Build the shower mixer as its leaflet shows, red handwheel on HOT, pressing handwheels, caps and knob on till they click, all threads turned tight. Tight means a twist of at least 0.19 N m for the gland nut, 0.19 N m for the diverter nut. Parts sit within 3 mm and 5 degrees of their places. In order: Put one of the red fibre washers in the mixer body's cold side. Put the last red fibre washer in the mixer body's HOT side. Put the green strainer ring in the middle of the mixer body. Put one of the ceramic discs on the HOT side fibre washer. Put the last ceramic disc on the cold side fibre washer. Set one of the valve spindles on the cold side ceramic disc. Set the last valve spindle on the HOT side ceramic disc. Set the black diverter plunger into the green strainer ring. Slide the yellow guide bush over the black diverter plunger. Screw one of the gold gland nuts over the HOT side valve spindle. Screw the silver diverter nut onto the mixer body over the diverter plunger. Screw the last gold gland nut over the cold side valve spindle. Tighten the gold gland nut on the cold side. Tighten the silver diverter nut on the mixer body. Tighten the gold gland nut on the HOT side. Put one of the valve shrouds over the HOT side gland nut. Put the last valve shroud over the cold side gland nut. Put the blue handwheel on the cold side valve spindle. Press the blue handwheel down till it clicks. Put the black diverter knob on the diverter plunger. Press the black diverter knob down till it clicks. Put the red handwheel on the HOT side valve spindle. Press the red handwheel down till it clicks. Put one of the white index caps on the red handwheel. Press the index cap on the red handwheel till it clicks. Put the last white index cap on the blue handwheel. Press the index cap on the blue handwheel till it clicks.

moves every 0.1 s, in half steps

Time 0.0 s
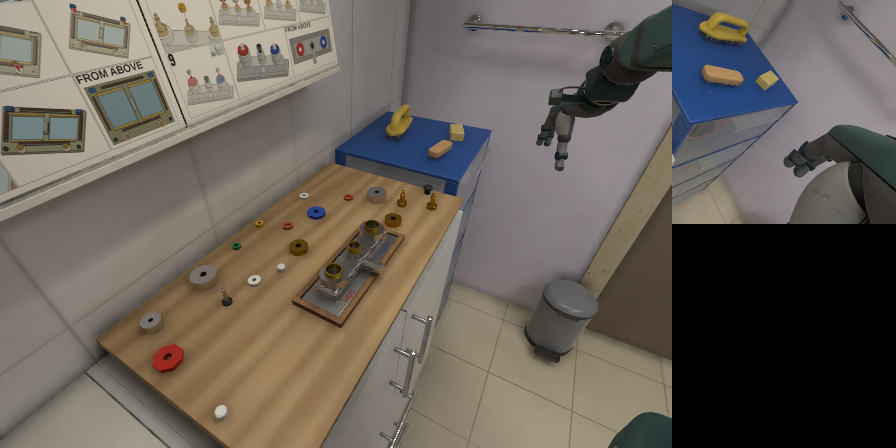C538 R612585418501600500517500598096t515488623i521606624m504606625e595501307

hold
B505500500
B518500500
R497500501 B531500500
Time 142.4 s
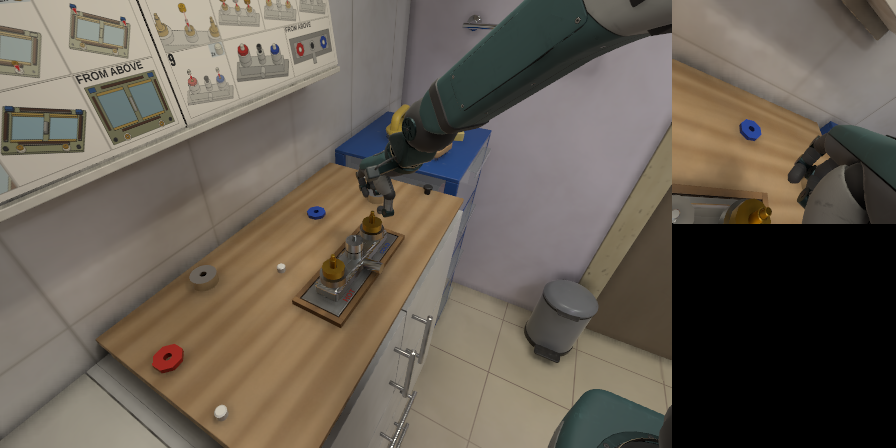C538 R517600390498600501460498592030t516516607i516578608m506544574e562495300

R500528500496506502500
R501534498498506503500
R501536498498506503500
R503532499498506503500
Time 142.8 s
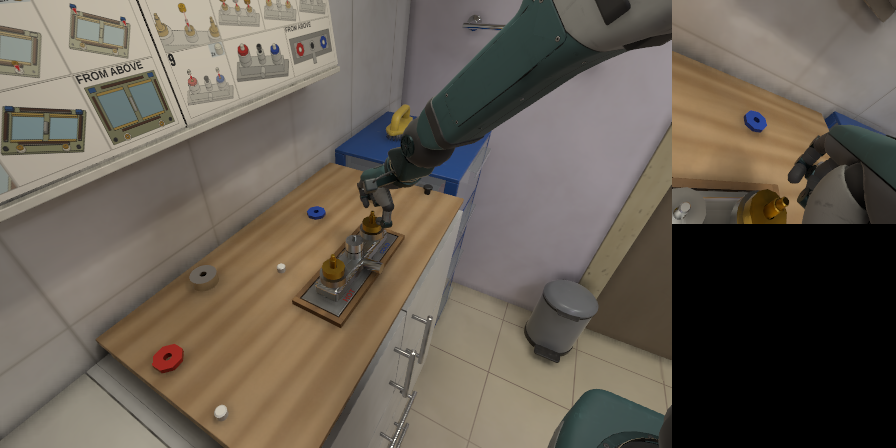C538 R517607390496600499464499593030t516516607i516578608m506544574e561497303

R503528499
R501516498497502501500
hold
R500500500500500500500
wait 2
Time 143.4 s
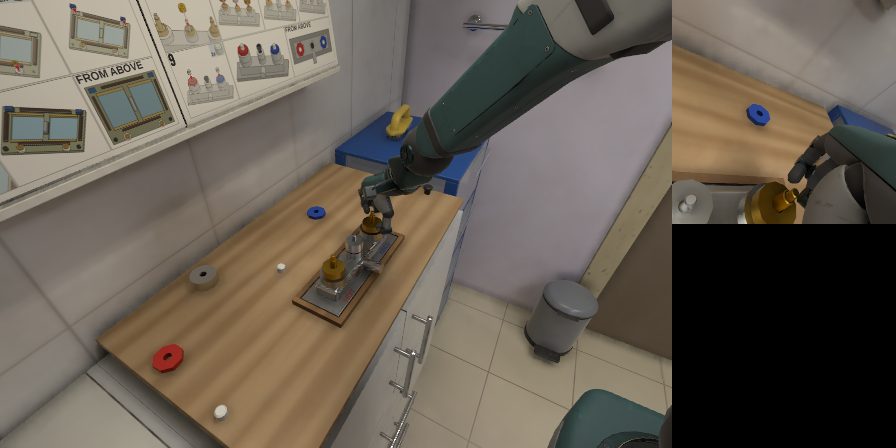C538 R517610390495600498465500594030t516516607i516578608m506544574e560498306

R498506499
R498512499
R500516500
R500514500
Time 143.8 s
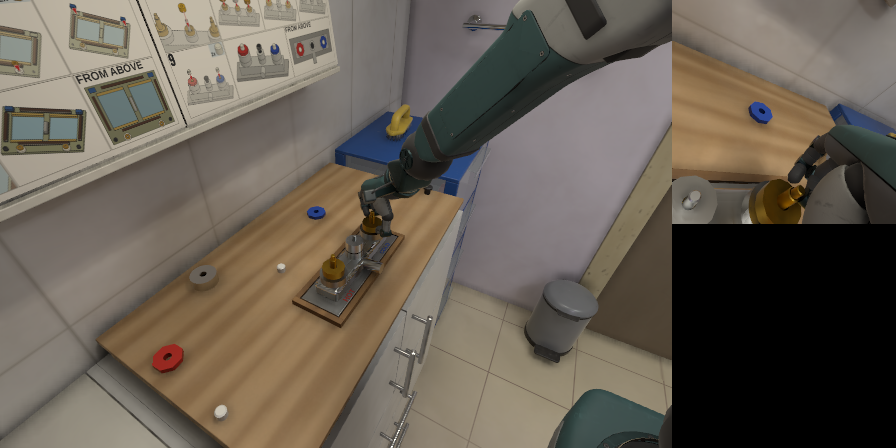C538 R517612390495600498465500594030t516516607i516578608m506544574e559499307

hold
hold
R500500500
Rt500505499i500495500
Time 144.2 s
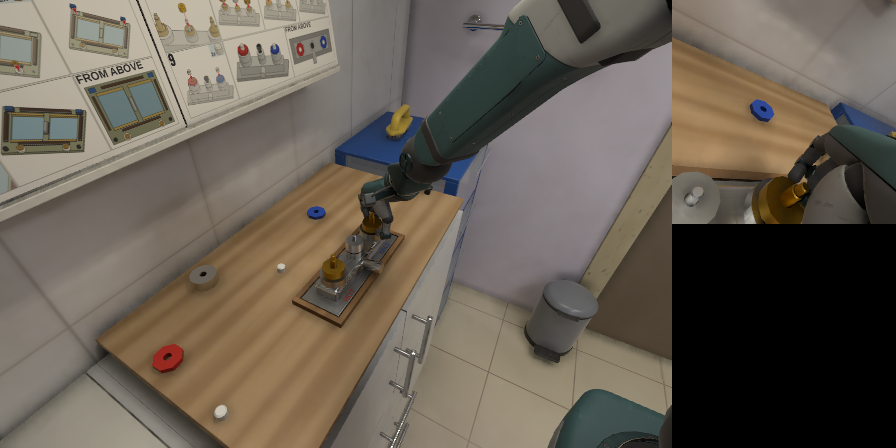C538 R517613390495600498465500594030t516516607i516578608m506544574e559499307

hold
Ri501495500
Rt501504500i501495500
Rt501502500i501496499
Rt501512497i502487495m500500498
Rt502521492i504479489m500500497
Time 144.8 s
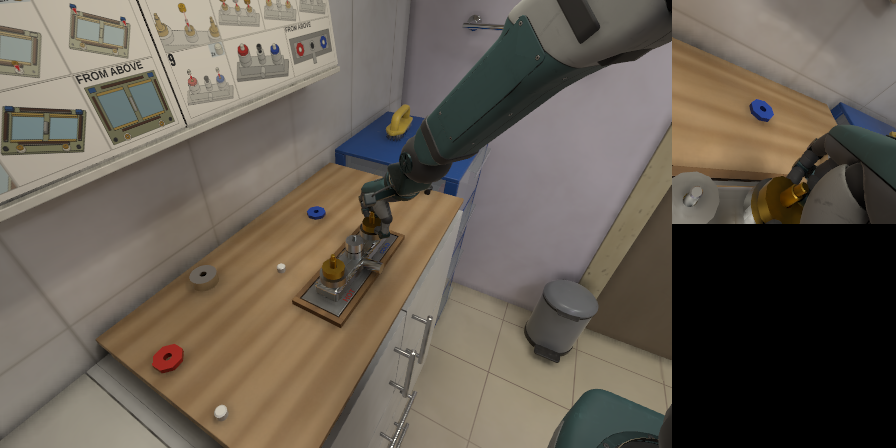C538 R517613390495600498465500594022t517521606i517572608m506544574e559499308

Rt502524491i504477488m500500497
R498500499500506504500t502525490i505475487m500500497
R498500499497518512500t502526489m500500497
R501500498495528520500t503526489m500500497
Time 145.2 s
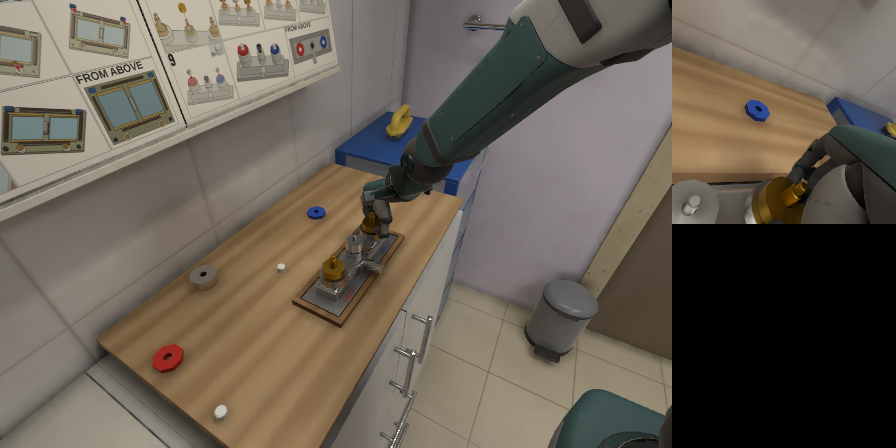C538 R517613390490599497473500596021t514522607i517572608m506544569e559499307

R501502498496530523500m500500497
R503502499496530523500
R503502499497530521500i505474486m500500497
R503502499498528522500
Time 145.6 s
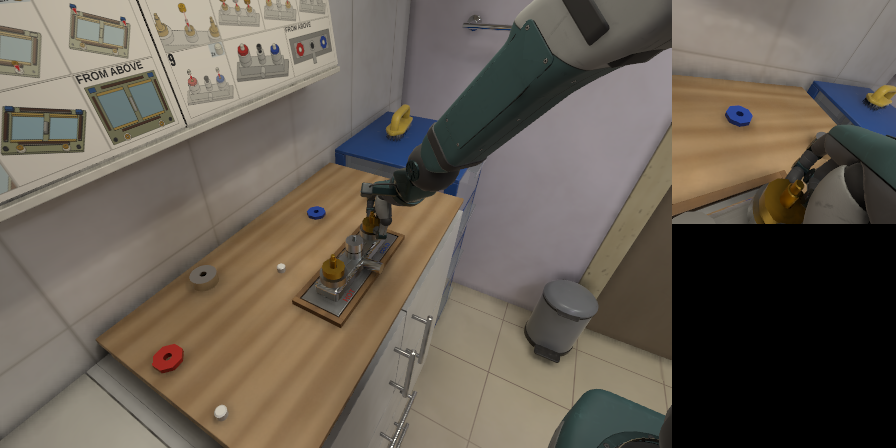C538 R516612390475597497491500600020t511523606i517572608m506544566e560499307

R503504499500528523500t510525489m500500497
R503504499500526523500
R501504498503524523500
R500502500503522523500t510524490m500501499
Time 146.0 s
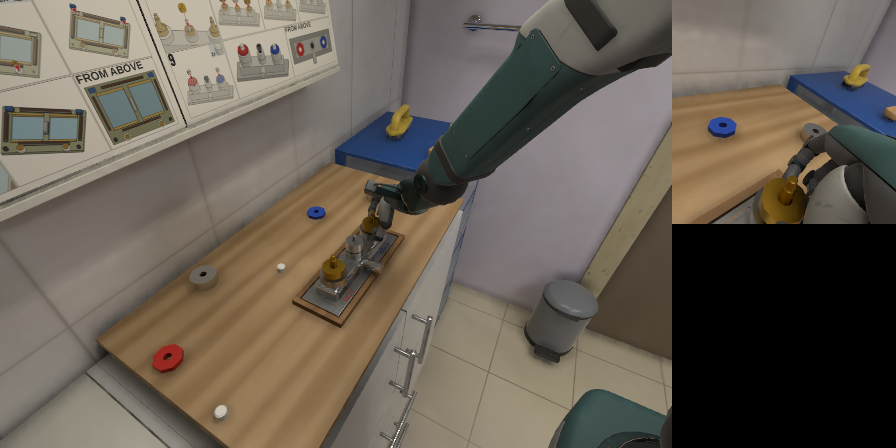C538 R516612390458591505511500599020t511524606i520572609m506544564e560499307

R502502501503522523500
R502502501503520523500
R502504501506518522500
R502502501506514517500t512524490i502473484
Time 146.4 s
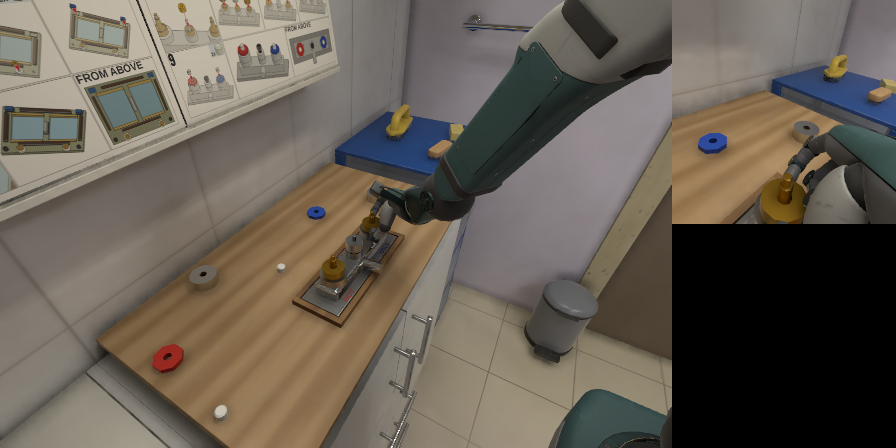C538 R516612390447584512522500598020t511524605i520573609m506545563e560499307

hold
R503502502501504503500
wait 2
Rt508512497i501485494
Rt501500500i500499500
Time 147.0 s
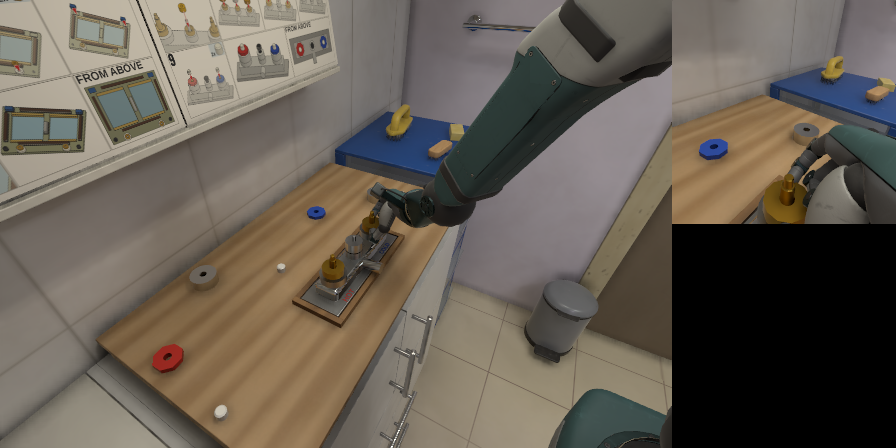C538 R515612390444581515524499597020t508524605i517573609m506545563e560499308

Rt500497500i500502500
Rt498495501i501504500
Rt500493502i500505500m500500502
Rt504495502i499504499m500497505
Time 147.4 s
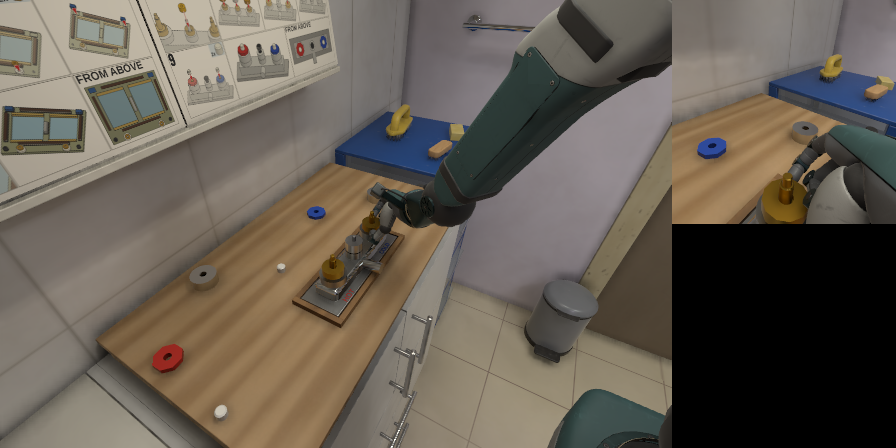C538 R515612390444581515525500597026t508520605i517577609m506545563e560499308

Rt506496502i499501499m500498508
Rt506497501m500499508
R498492499498500499500t505502500i499498500m500501507
R495480497498496496500t503510498i500492498m500501503
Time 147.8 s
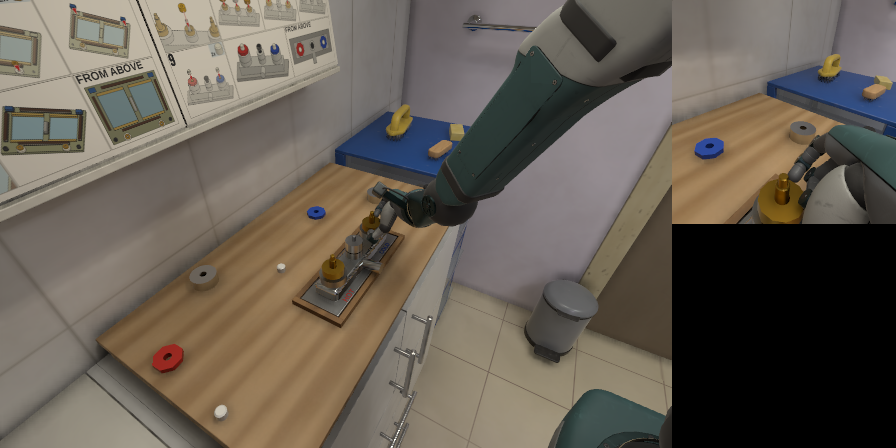C538 R516612390444581515526500597030t514516607i516579608m506543570e560499307

R491472492499490490500t502519495i502484495m500501498
R487472487497482482500t503525491i505477489m500500497
R484476484495476476500t500494501i500503501m500500502
R483480481496474475500i498511504
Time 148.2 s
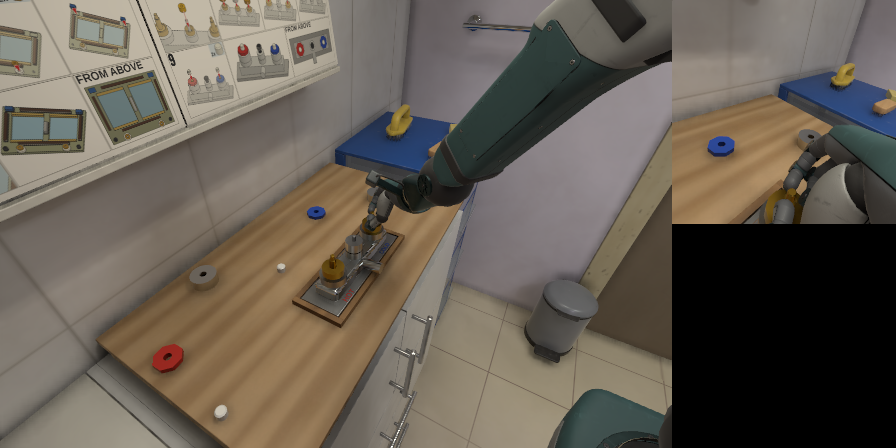C538 R514607389450586509517500599002t518537602i519564604m506543570e561496302

R486480476498472476500i497514505
R487482478498470476500i498505501
R485484482500470477500
R485484482502470478500
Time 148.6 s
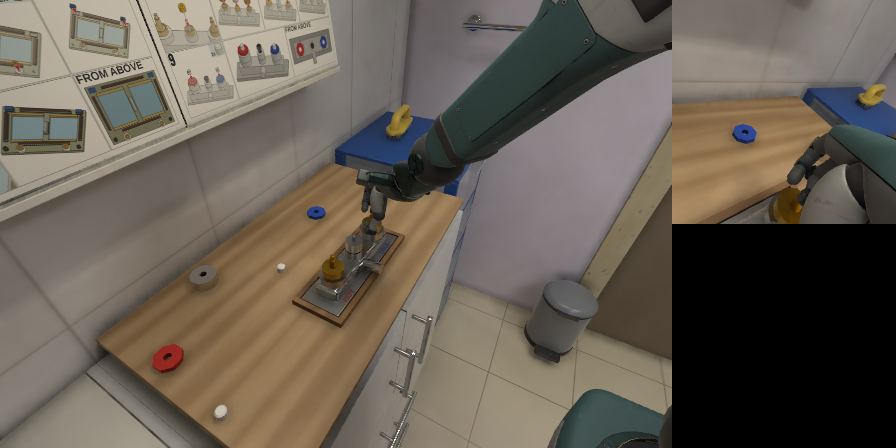C538 R512604384468595499495500600025t516520606i516576608m506543574e562495298

R484486479502470478500i500499500
R484486479503468479500
R485490482505468480500
R487492483505468480500
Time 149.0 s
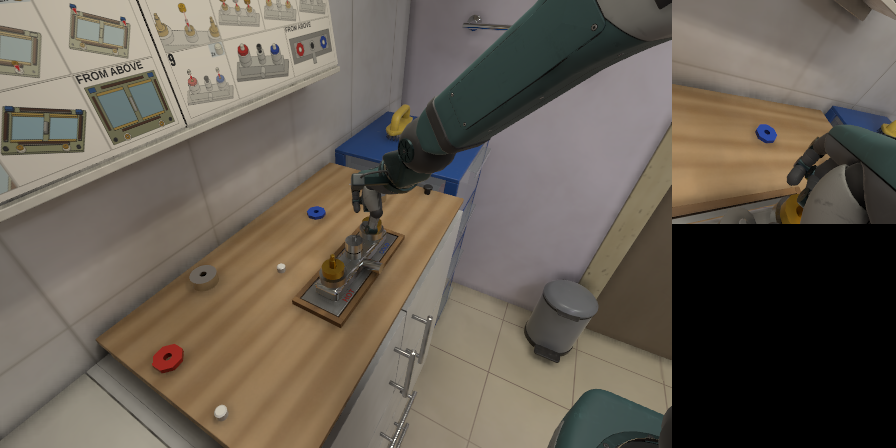C538 R510601380482598496475500597025t516519606i516575608m506543574e562494295

R488496481507468481500
R488500481508468482500
R488508481508468482500
R488520481507470483500
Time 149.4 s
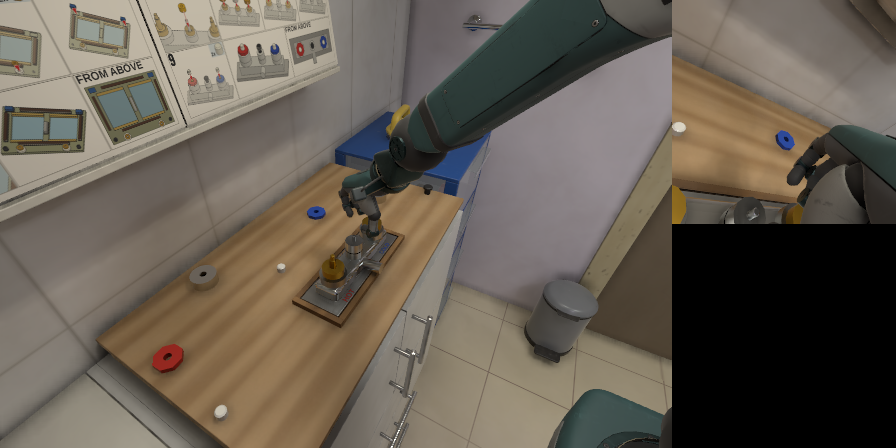C538 R508601376498600499451500587025t516519606i516575608m506543574e561494294

R490530485507478488500
R494536490504486493500
R499530495
hold
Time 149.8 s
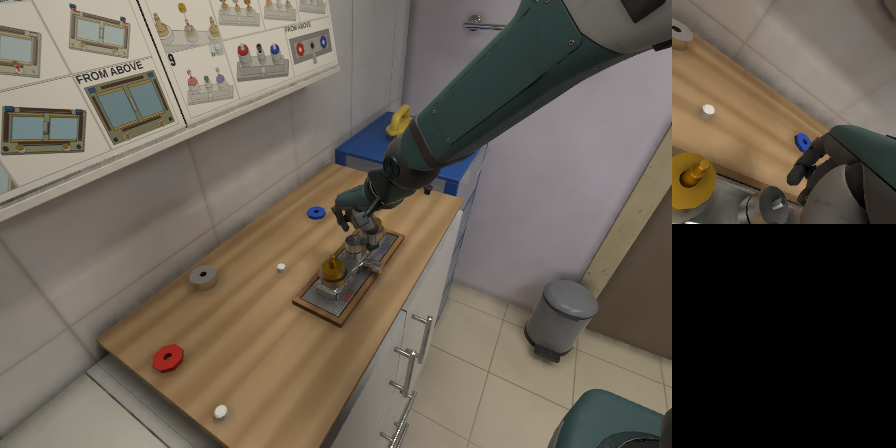C538 R507608374504600503442500581025t516519606i516575608m506543574e559495297

R498504499
R498500499
hold
R500504500
R498512499
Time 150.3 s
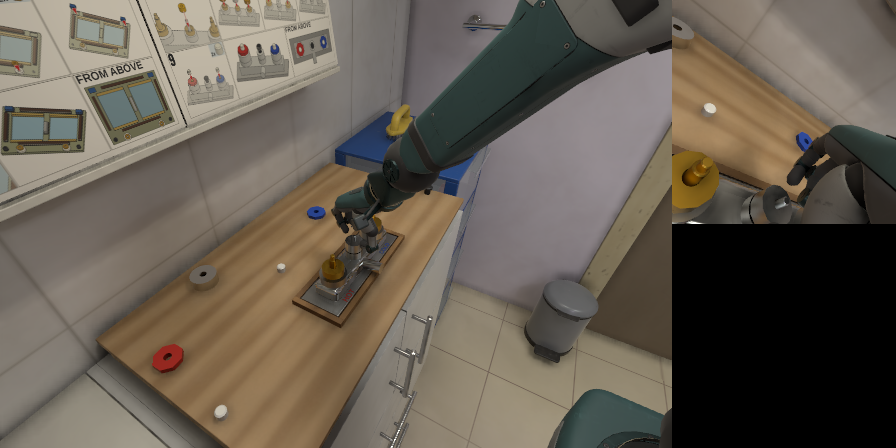C538 R507609374504600503442500581025t516519606i516575608m506543574e559495297

R498518499
R499518497
R501514498
hold
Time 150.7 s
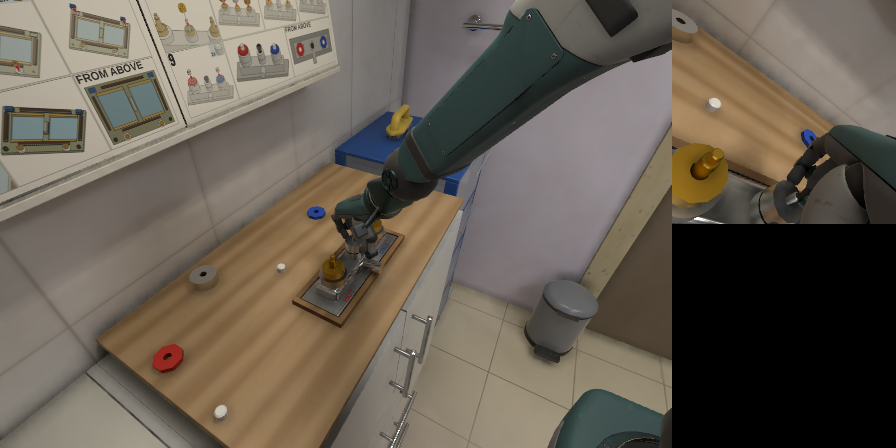C538 R507612374504600503442500581025t516519606i516575608m506543574e558496299

R500502500
Rt501504500i501495500
hold
Rt500504500i500495500
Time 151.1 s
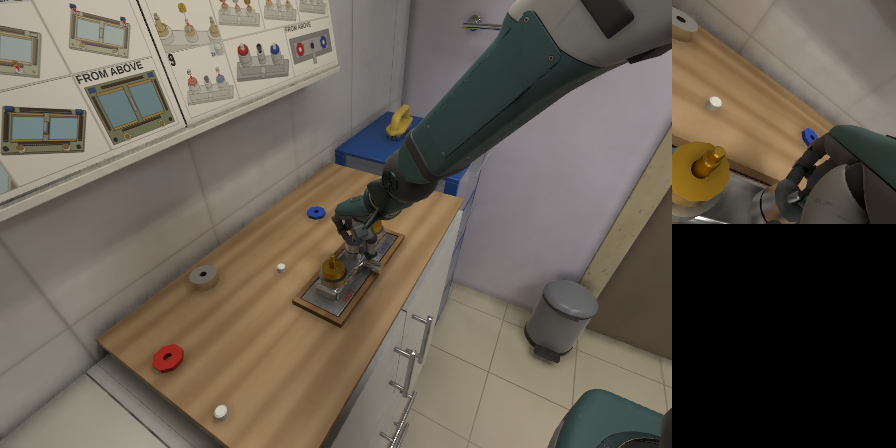C538 R507612374504600503442500581022t517521607i517573608m506543574e557496300

Rt500502500i501495500
Ri500499500
Rt500502500
Rt500502499i501495498
Rt501512496i503485494m500500497
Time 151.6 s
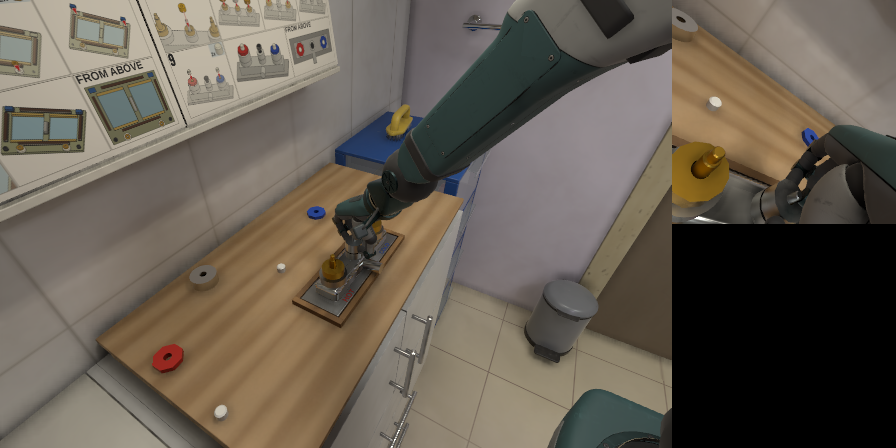C538 R507612374504600503442500581017t517524607i517570608m506543574e557496300

Rt502521491i504478488
Rt503523490i505476486m500500497
R499500497499502502500t502525489i503475485m500500497
R499500497496512507500m500500497
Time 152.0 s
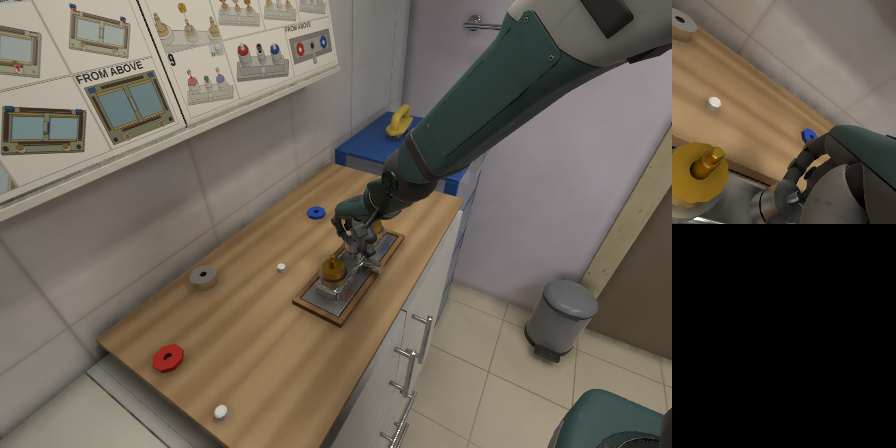C538 R507612374504600502442500581016t516525606i518568608m506544571e557496300

R503500499492524514500t504525488m500500497
R503500499490530517500m500500497
R503502499491532520500
R503502499492532521500m500500497
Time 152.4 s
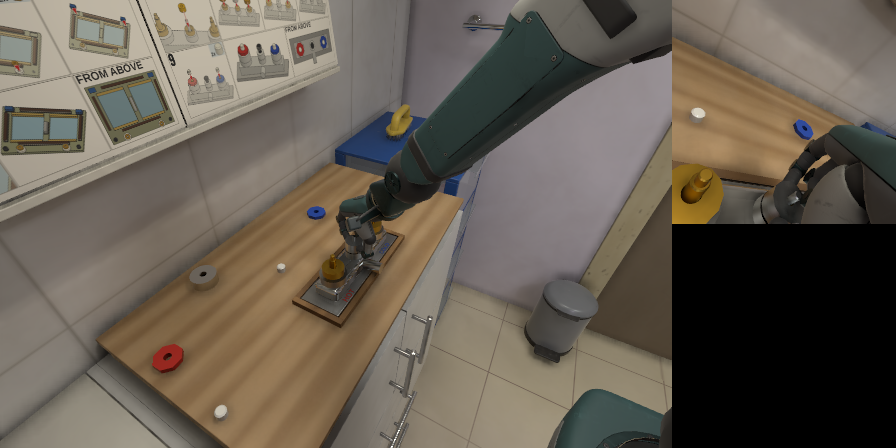C538 R507612374492600496458500591016t514526607i518568608m506544567e558496300

R504502500492532521500
R504502500492530521500i504474484m500500497
R504502500494530522500
R505502499494530522500
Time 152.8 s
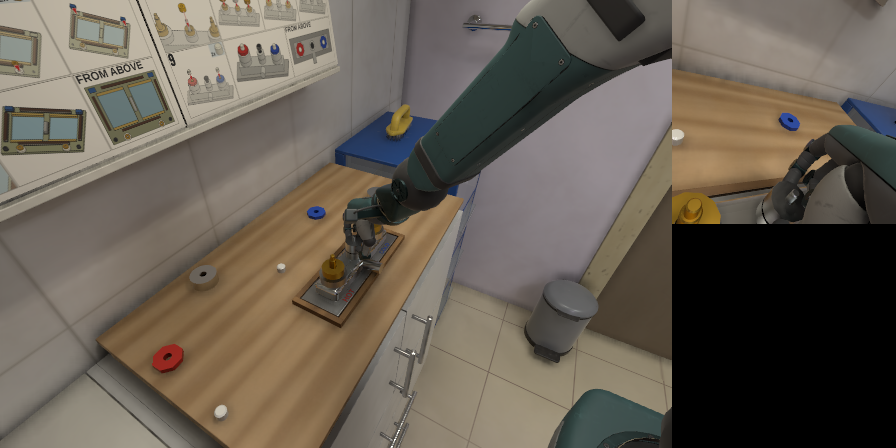C538 R506612374477597495477500597016t511526607i519569609m506544564e558496299

R505502499496528523500t510525488m500501499
R504504500497526521500
R506504501498526522500
R506504501498524522500
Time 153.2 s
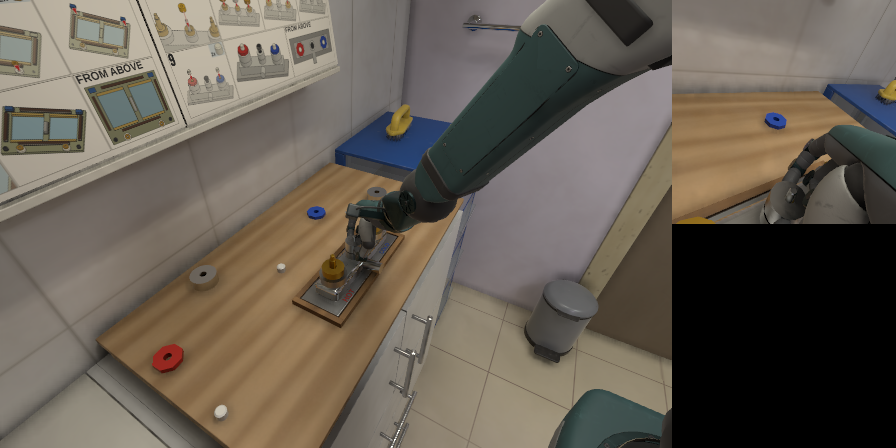C538 R506612374461592498494500600016t511526606i519569609m506545563e559496299

R504504500498522522500
R504504500500522523500t512525488
R504504500501520522500
R506504501501512514500
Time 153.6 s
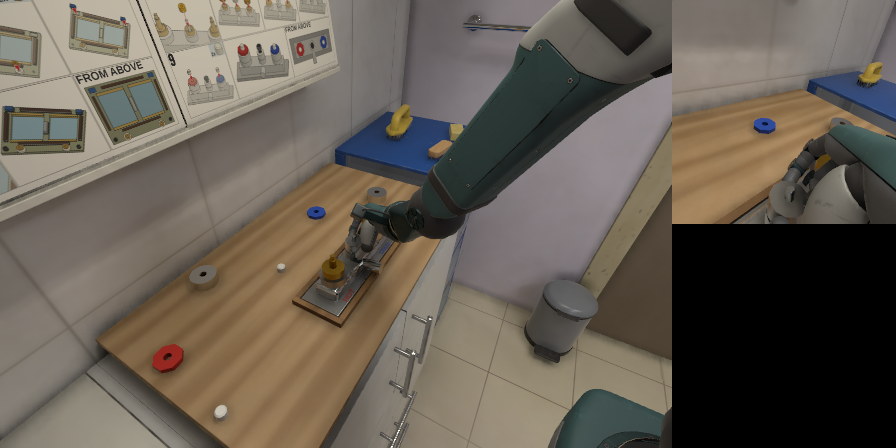C538 R505612374449586504507500600016t513526606i519569609m506545563e558496300

R507502500
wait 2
Rt503513495i501485493
Rt499500500i500499500
Rt500497500i500502500
Rt499495501i500504500
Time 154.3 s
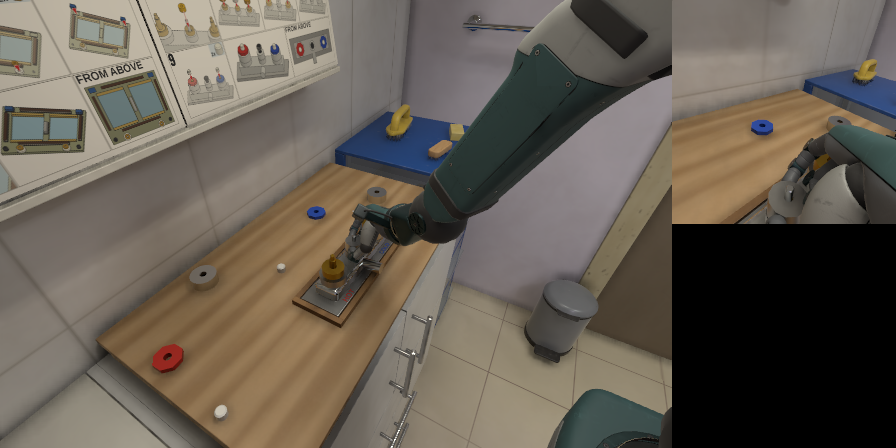C538 R505612374446584506510500600018t517525607i519570610m506545563e558496300

Rt498492501i499508499m500499503
Rt499494500i498507498m500499506
Rt500497499i497504498
Rt501500499i498500499m500500506
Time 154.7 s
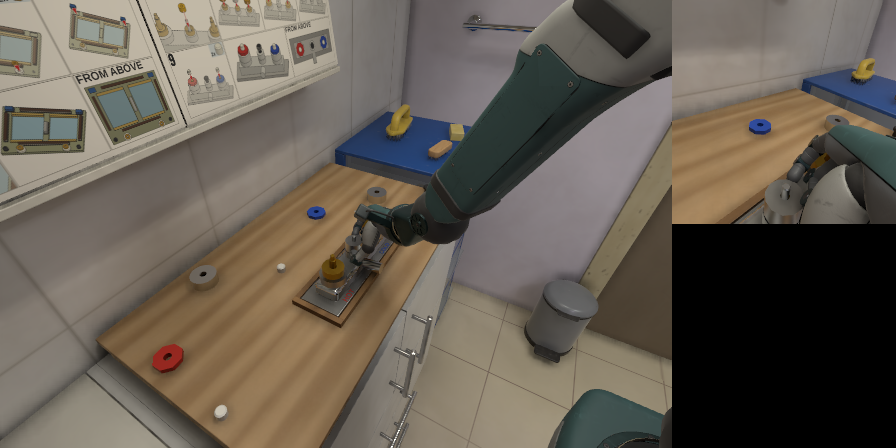C538 R506612374446584506510500599027t516518607i517577608m506544568e558496300

R498492499t501498500i499501500m500500503
R497480498499498497500t500498500m500500504
R493472491499492490500m500500506
R489474484500484484500m500500504
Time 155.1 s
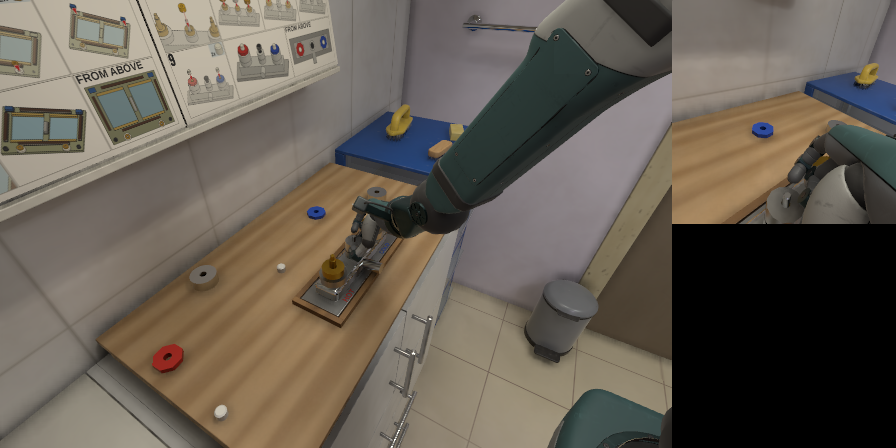C538 R505608373449586503506500600029t516517607i516578608m506543574e560495297

R483478481501478479500
R482480480500474477500
R481482477500472477500
R482484475502472478500
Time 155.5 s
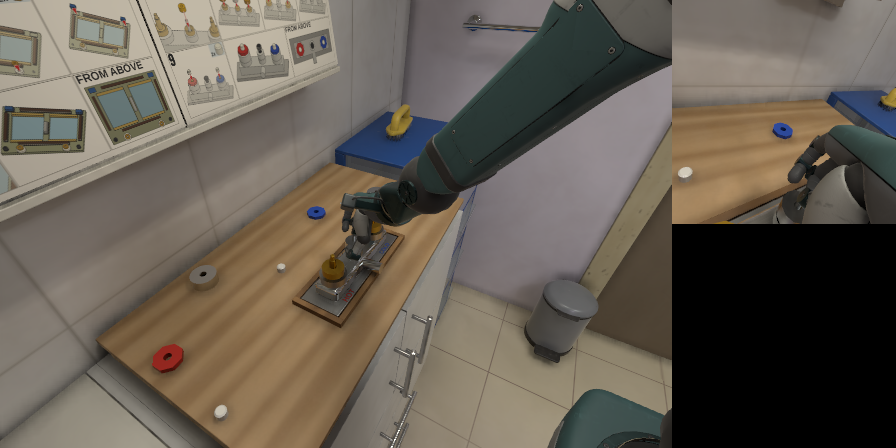C538 R502604368463593496488500599029t516517607i516578608m506543575e561493292

R484486476503472479500
R484486476505470480500
R483488478505470480500
R483492478506470482500
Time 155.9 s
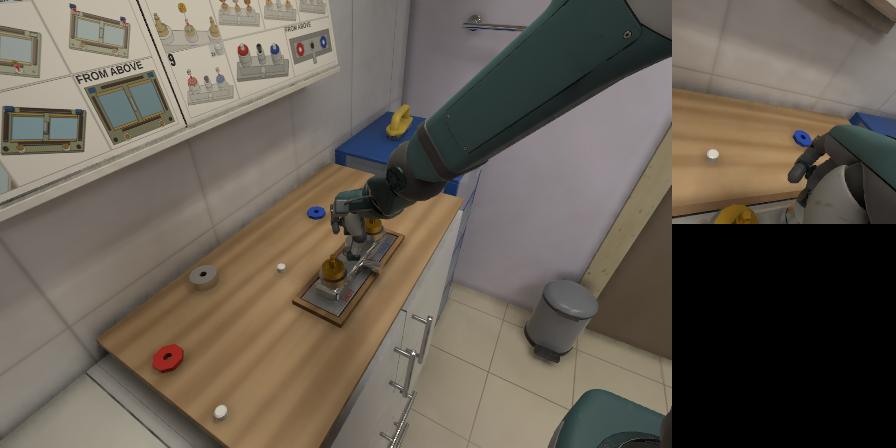C538 R501602364477597493470500595029t516517607i516578608m506543575e562492289

R484496476506470482500
R485500477507470483500
R487510478507472483500
R486522480508472486500
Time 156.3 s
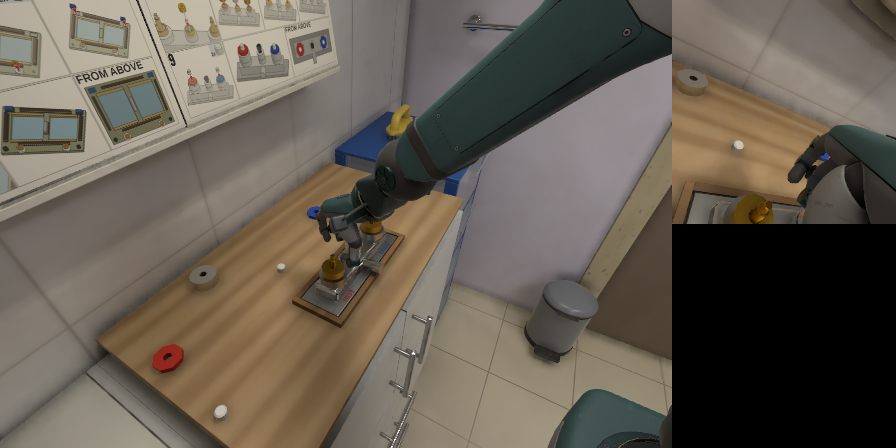C538 R498603360492600495448500586029t516517607i516578608m506543575e562492288

R490530485506478490500
R494534490503488495500
R497528494501496498500
R499516497
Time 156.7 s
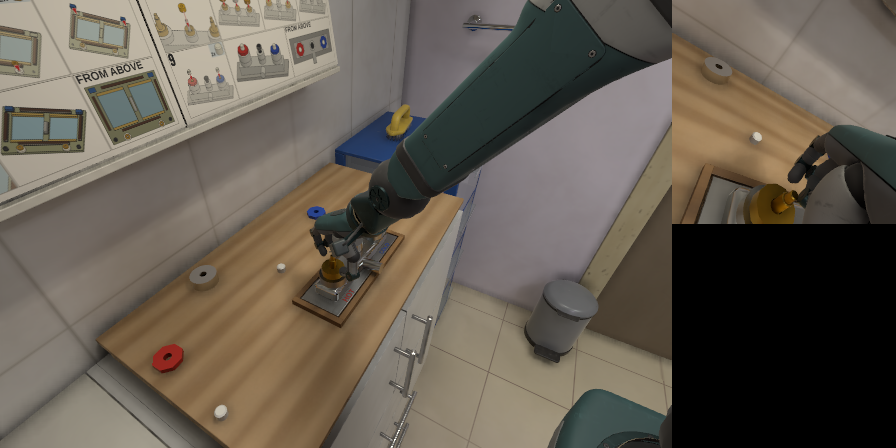C538 R497609358496600497442500581029t516517607i516578608m506543575e558493291

hold
hold
hold
R498506499
R498512499
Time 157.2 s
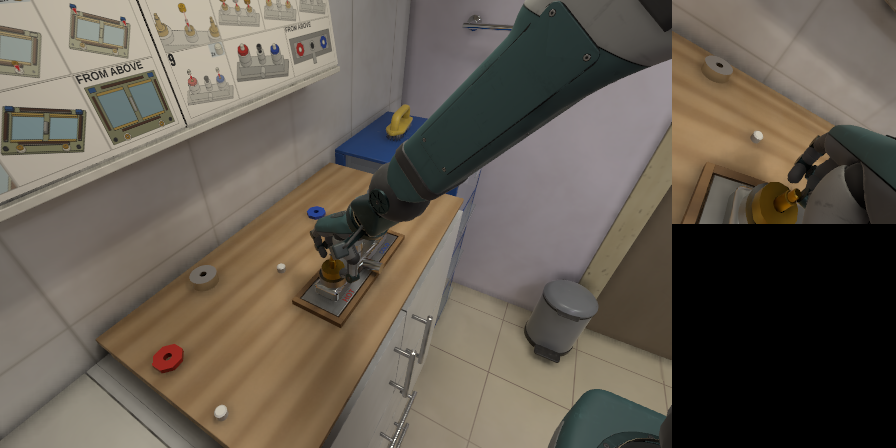C538 R497610358496600497442500581029t516517607i516578608m506543575e558494292

R500516500
R500514500
R500510500
hold
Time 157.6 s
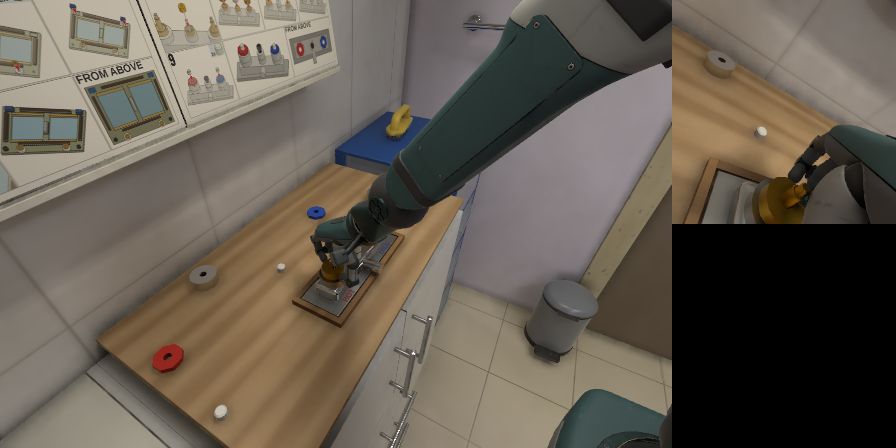C538 R497613358496600497442500581029t516517607i516578608m506544575e556494293

hold
Rt501505500i500496500
hold
Ri501495500
Rt500503500i500495500
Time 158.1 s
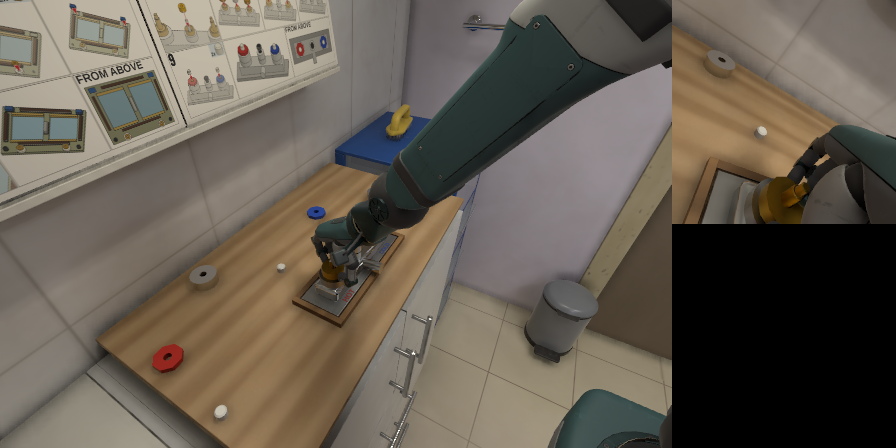C538 R497613358496600497442500581023t517520607i517574608m506544575e556494294

Rt499498500i500499500
Rt500508497i501491496m500500498
Rt502518494i504482491m500500497
Rt503525490i505476487m500500497
R500498500499502502500t503524491i504477488m500500497
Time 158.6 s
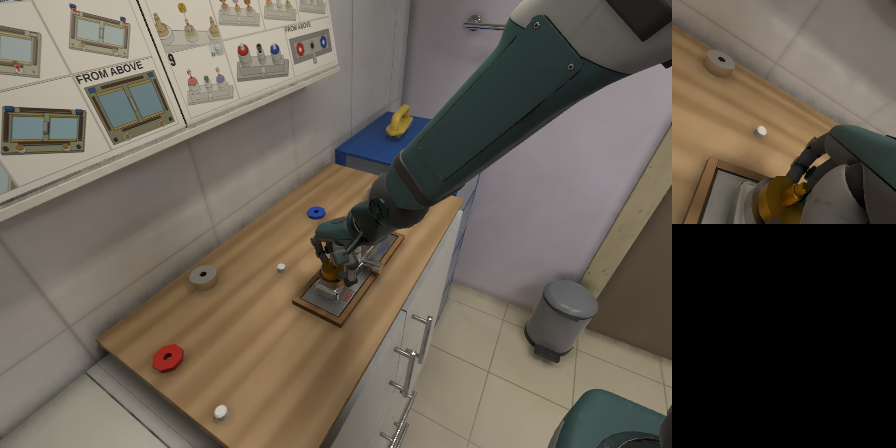C538 R498613358496600497442500582021t517522607i519572607m506544572e556494294

R498498499496512507500t503526489i503475487m500500497
R500500500492522514500m500500497
R500500500491530520500m500500497
R498500499490530522500m500500497
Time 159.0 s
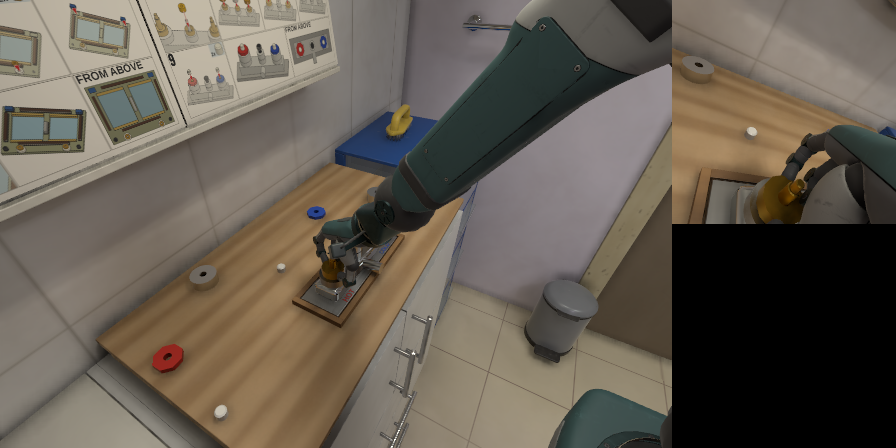C538 R498613358485599493456500590021t515522607i523572608m506544568e557494293

R498500499492530521500
R498500499492528521500t506525489m500500497
R498502499494526522500
R500502500496526523500t510524490i498474485m500500497
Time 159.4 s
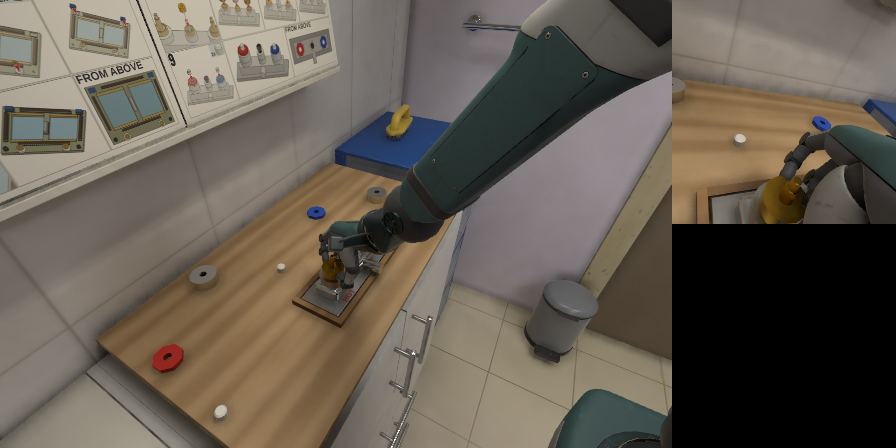C538 R497613358471595491472500596020t511524606i524572609m506544565e557494293

R499502502496524523500
R502502501496524523500
R502502501497522524500t511525490m500501499
R502502501497522524500
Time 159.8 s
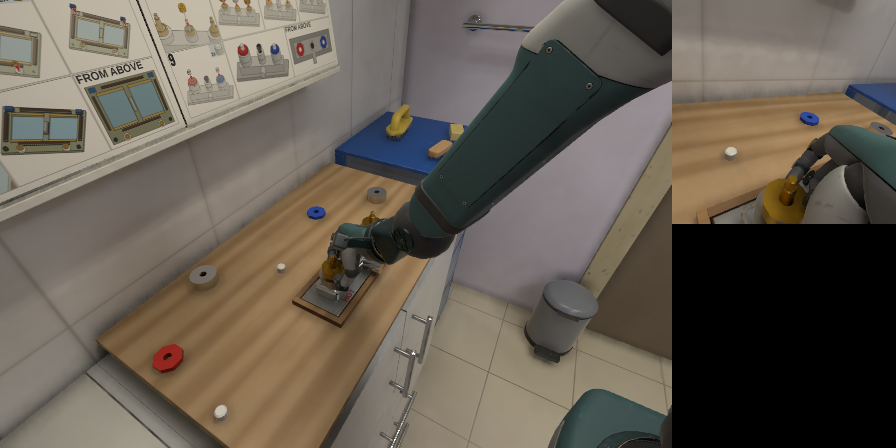C538 R496612358455589494488500599020t511523606i517573608m507544563e557494294

R502502501498520522500
R502502501498518522500
R503502502501512514500
Rt509525490i505474486
